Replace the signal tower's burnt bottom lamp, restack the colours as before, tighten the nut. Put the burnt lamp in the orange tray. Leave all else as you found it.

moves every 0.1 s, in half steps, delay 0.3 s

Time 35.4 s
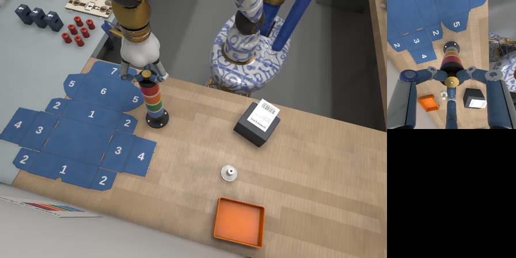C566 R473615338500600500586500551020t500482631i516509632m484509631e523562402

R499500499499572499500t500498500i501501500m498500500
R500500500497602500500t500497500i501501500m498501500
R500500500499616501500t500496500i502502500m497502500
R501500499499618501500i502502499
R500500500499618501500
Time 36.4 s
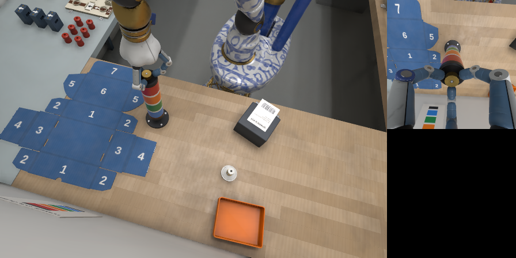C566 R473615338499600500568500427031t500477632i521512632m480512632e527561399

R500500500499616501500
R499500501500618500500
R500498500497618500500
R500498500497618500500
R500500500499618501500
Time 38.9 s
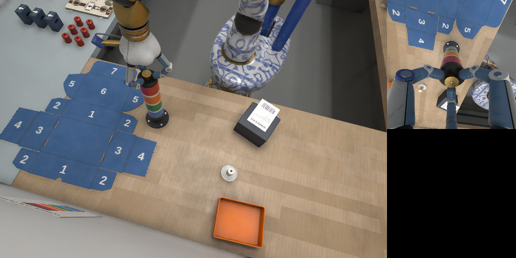C566 R473615338500600500550500587031t500477632i520512633m480511632e536562389

R500500500500456500500t500503500i499500500m499500500
R500500500500426500500t500500499i498499498m501500499
R500500500501400499500t500502498i495496496m505498497
R500500500503386500500t500504497i491494494m510496495
R500500500501382501500t500505497i491494494m510496495
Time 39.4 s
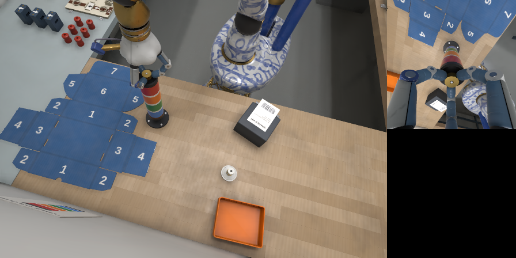C566 R473615338500600500526500597023t500481633i517510633m482509633e536562390

R500498500500384500500
R500498500501384499500i492495495
R500498500501384499500
R500498500501384499500
R499498499501382499500
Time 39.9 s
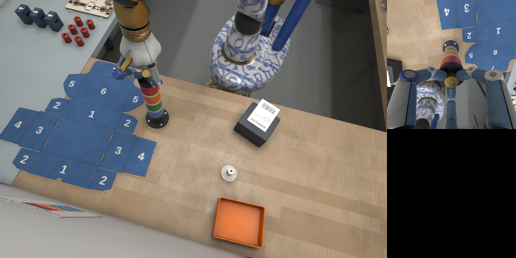C566 R473615338500600500430500572021t500482632i516509632m484509632e534561392

R499498499501382499500
R500498500501384499500
R500498500500384500500
R500500500500384500500
R500500500501384499500
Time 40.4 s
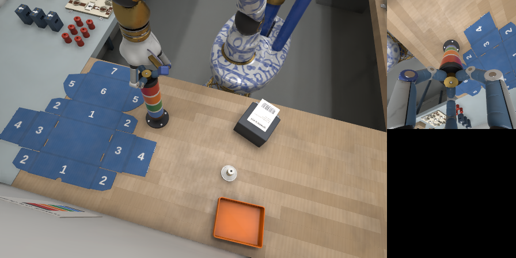C566 R473615338500600500404500473021t500481632i516508632m484509632e531561394

R499498499503384500500
R499498499503384500500
R500500500501384499500
R500500500501384499500
R499498499501382499500
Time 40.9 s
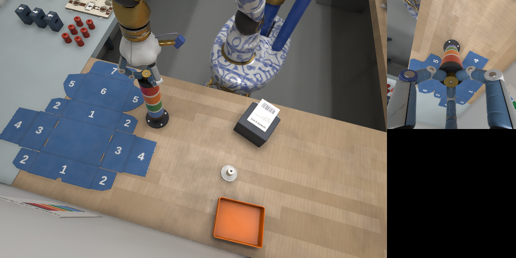C566 R473615338500600500477500403020t500481632i516508632m484508632e529561397

R499500499503382500500e485506510
R499500499503384500500
R499500499501384499500
R499500499501384499500
R499500499501384499500m506496495
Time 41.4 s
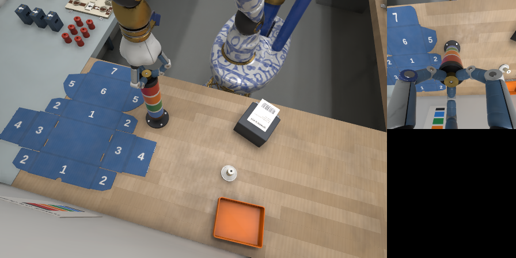C566 R473615338500600500575500433020t500481632i517508632m485509632e526562399

R500500497501384499500
R500500497501390499500
R499500499500430500500
R500500497500474500500
hold
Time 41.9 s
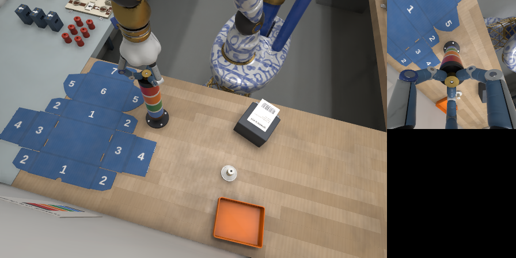C566 R473615338500600500595500532021t500482632i517509632m485509631e523562401

R500500497
Rt500503498i493496496m506496497
R500500497500504500500t500501499i498498499m502499499
R500500497500508500500t500499500i501500500m499500500
R500500497500518500500t500499500i501501500m499500500
R501500499500536500500t500498500i501501500m498501500
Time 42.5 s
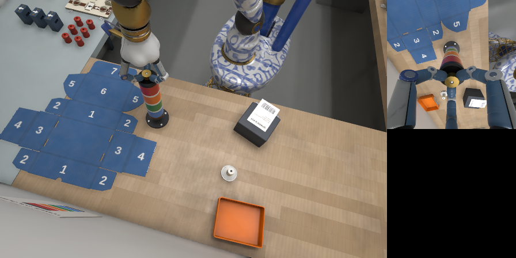C566 R473615338500600500586500551021t500482632i517509632m484509632e523563402

R500500500500570500500t500497500i501501500m498501500
R500500500499602501500t500496500i503502500m497502500
R500500500499616501500i503502499
R501500501497618500500t500498500
R500500500499618501500t500498500m498501500
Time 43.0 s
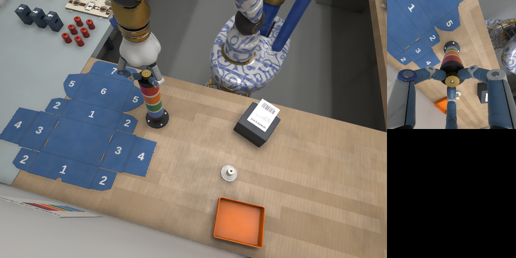C566 R473615338500600500599500515027t500479632i520511633m482510632e523562401

R500498500499618501500
R500498500499618501500t500499501
R499500501497618500500m499500501
R500500500497618500500
R500500500500618500500
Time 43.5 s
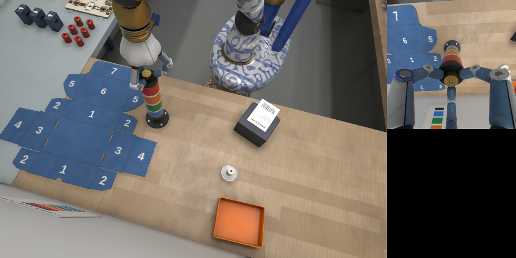C566 R473615338500600500560500420033t500475632i522512632m479512632e526562399

R500500500500618500500
R500500500499618501500
R500498500499618501500
R501498501497616500500
R500500500497616500500
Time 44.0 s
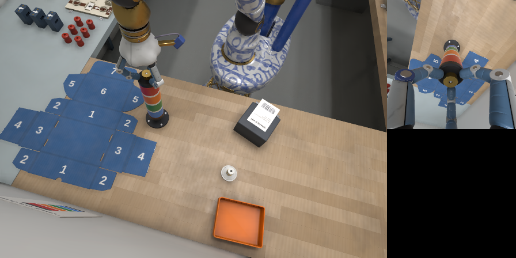C566 R473615338500600500457500410034t500475633i522512632m478512633e529562397

R499500501499618501500
R500500500499618501500
R500500500499618501500
R501498501499618501500
R500500500499618499500
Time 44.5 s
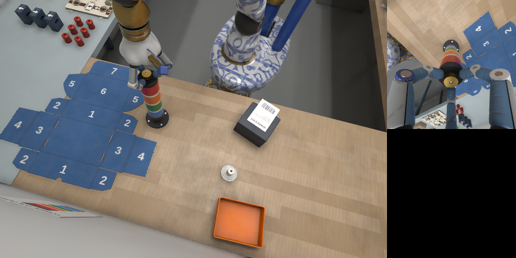C566 R473615338500600500400500495034t500475633i522512632m478512633e531562395

R500500500497618500500
R500500500499618501500
R501498501500618500500
R499500501500618500500
R500500500499618501500
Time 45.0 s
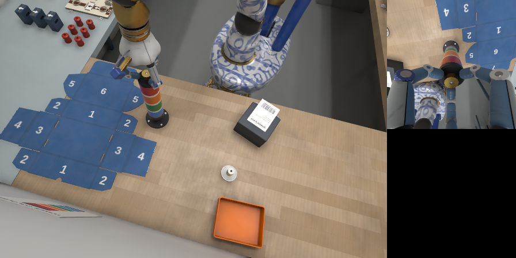C566 R473615338500600500449500586034t500475633i522512632m478512633e533562392

R500500500499610501500
R500500500500570500500
hold
R500500500500504500500
hold
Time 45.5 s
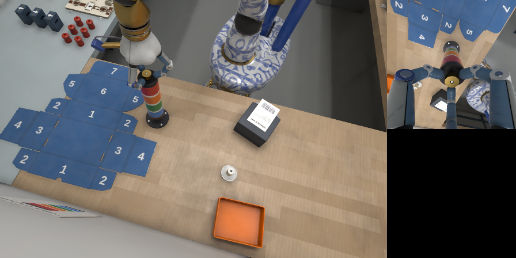C566 R473615338500600500546500589034t500475633i522512632m478512633e536562389

hold
R500498500500496500500t500503500i498499501m503499500
Rt500505500i496498501m505498500
R501498501500494500500t500505500i496498500m505498500
R500500500500488500500t500504500i495498500m505497500
R500500500500474500500t500503500i495498500m505497500
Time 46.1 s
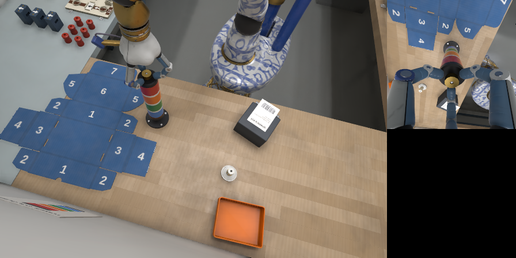C566 R473615338500600500550500587033t500476633i522512632m479512633e536563389

R500500500500456500500t500498500i495498500m500500499
R500500500501426499500t500500499i498498498m503498498
R500500500501400499500t500503497i495496495m507497495
R499500499500386500500t500506496i492495494m510495494
R500500500500384500500i492494494m510495494
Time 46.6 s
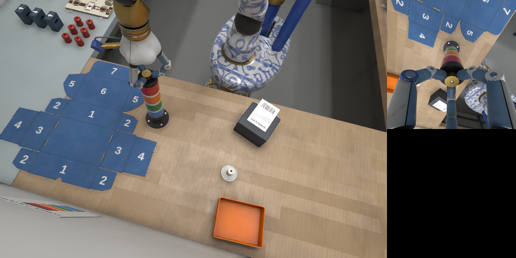C566 R473614338500600500532500595023t500480633i517510634m483509634e536562390

R499498499500384500500
R499498499500382500500
R501498499500382500500
R501498499503384500500
R501498499503384500500i493495496
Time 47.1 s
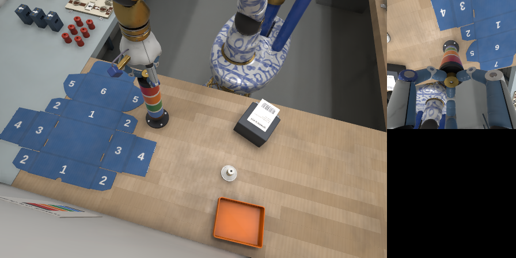C566 R473615338500600500438500579021t500481631i515510632m483508632e533562392

R501498499501382499500
R500498500501382499500
R500498500501384499500m511497494
R501498499501384499500
R501500499501384499500
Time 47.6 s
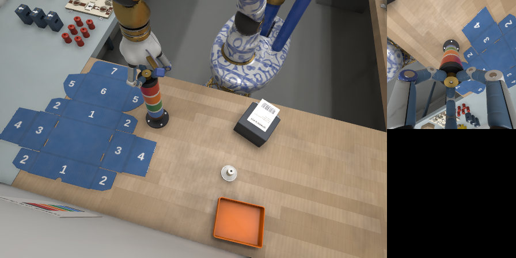C566 R473615338500600500401500483021t500481631i515510632m483508632e531562395

R501500499500384500500
R500498500500384500500
R500498500503382500500
R500500500503382500500
R500500500501384499500
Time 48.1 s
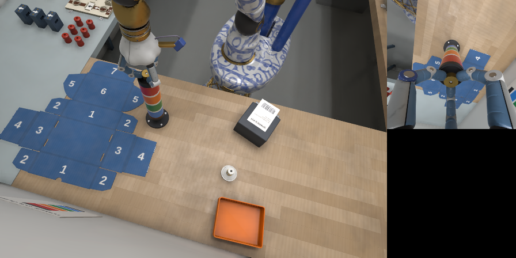C566 R473615338500600500467500406021t500481631i515510632m484508632e529561397

R500498500501384499500
R499500499503384500500
R500500500503384500500
R500498500501382499500e485502513
R499500499501382499500
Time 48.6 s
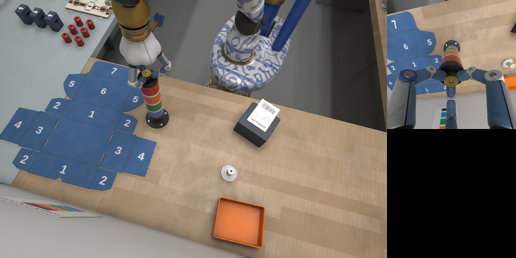C566 R473614338500600500567500426021t500481632i516510632m485508632e527562399

R499500499500384500500
R499500499500392500500i493494495
R499500499501430499500m509496495
Ri492494495
R499500499500496500500t500504498m509496494
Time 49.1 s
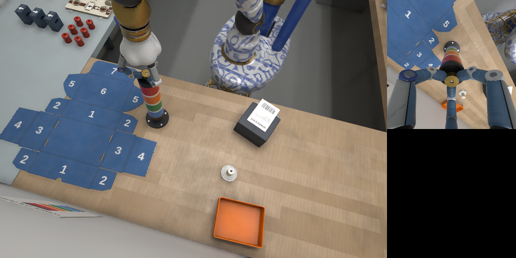C566 R473614338500600500597500523021t500481631i516510632m485508632e524562401

hold
Rt500503499i493495496m507497496
R499500499500504500500t500501500i498498499m502499499
R499500499500508500500t500499500i501500500m499500500
R499500499500520500500i501500500m499500500
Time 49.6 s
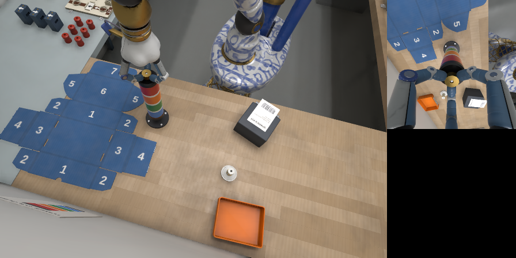C566 R473614338500600500585500552021t500482631i517510632m485509632e523562402

R500500500500538500500t500498500i501501500m499501500
R500500500500572500500t500497500i502501500m498501500
R500500500499602501500t500496499i503502499m497502499
R500500500499618501500t500497500m496502500
R500500500497620500500i502501500
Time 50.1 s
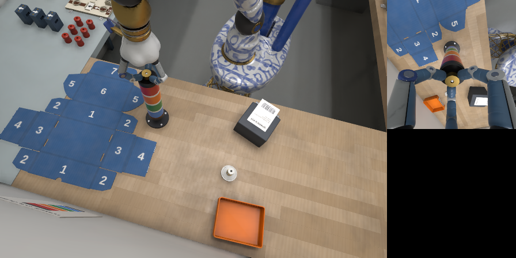C566 R473614338500600500592500539025t500480632i519511633m483510633e523562402

R500500500497622500500t500499501
R500498500499622501500t500499501m499501500
R500498500499620501500
R500500500499620501500
R500500500497622500500
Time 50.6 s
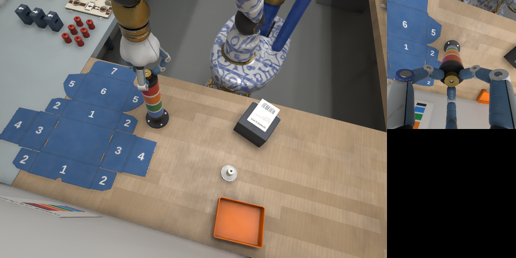C566 R473615338500600500581500441033t500476632i521513633m479512632e526562400

R500500500499622499500
R499500501499620499500
R499500501499620501500
R501498501499622501500
R501500501499622501500
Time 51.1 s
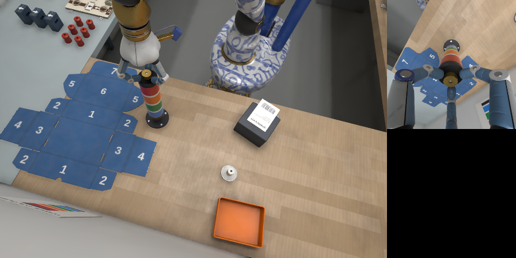C566 R473614338500600500483500401034t500475633i522513633m479512632e528562397

R500500500499620501500
R500500500500620500500
R500500500499622499500
R500500500499622501500
R500498500499620501500
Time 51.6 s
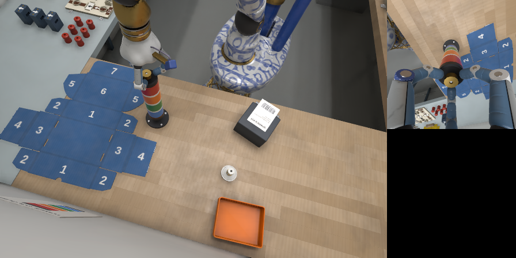C566 R473614338500600500404500471034t500475633i522513633m479512632e531561395

R500498500499620501500
R500500500499622501500
R501500501499622501500
R500500500499620501500
R499498501499612501500
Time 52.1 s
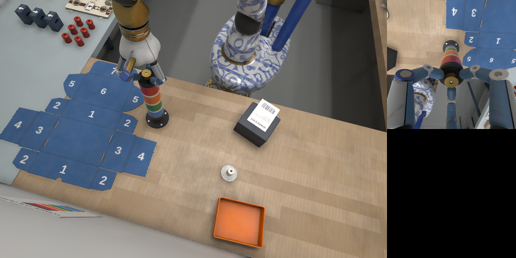C566 R473614338500600500432500573034t500475633i522513633m479512632e533562392

R500498500500572500500
R500500500500528500500
hold
hold
R501500501500496500500t500503500i498498500m502499500
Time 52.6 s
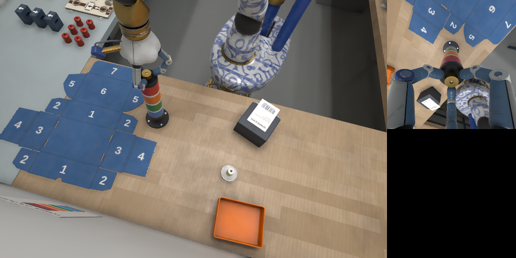C566 R473614338500600500521500598034t500475633i522513633m479512632e535562390

Rt500505500i496497500m504497500
R500500500500494500500t500505500i496497500
R500500500500488500500t500504500i495498500m504497500
R500500500500474500500t500503500i495498500m504498500
R500498500500456500500t500498500i499500500m501500500
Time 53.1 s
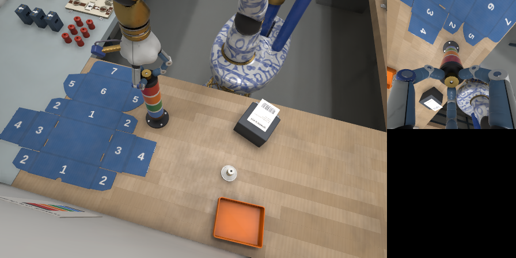C566 R473614338500600500522500598029t500478633i520511633m480512632e535562390

R500500500501424499500t500501498i497497497m504499497
R500500500501396499500t500504497i493495495m507497495
R500500500501384499500t500506497i491494494m509495494
R500498500500382500500
R500498500500380500500m509496495
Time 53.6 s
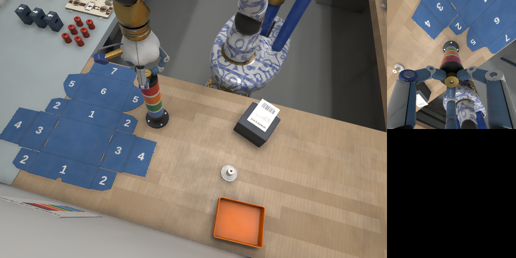C566 R473614338500600500487500599024t500480632i517510633m483509633e535562391

R500498500501380499500m509497495
R500498500501380499500
R500498500501380499500
R500498500500380500500
R500498500500380500500
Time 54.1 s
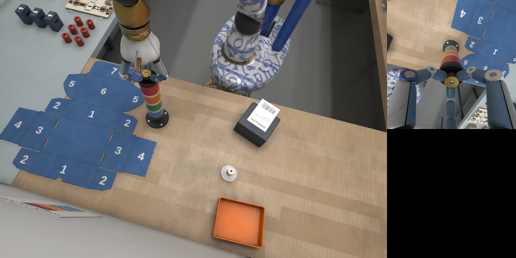C566 R473615338500600500406500535021t500482632i516510632m483508632e532562393

R501498499503380500500
R500498497503380500500
R500498500501380499500
R500500500501380499500
R500500500501382499500
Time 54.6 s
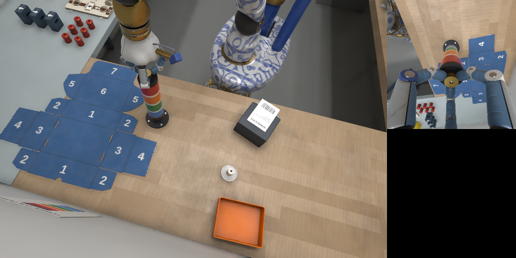C566 R473614338500600500426500433021t500481632i516510632m483508632e530561396

R500500500501382499500
R500500500503380500500
R500500500501380501500
R500498500501380499500
R501498499501380499500
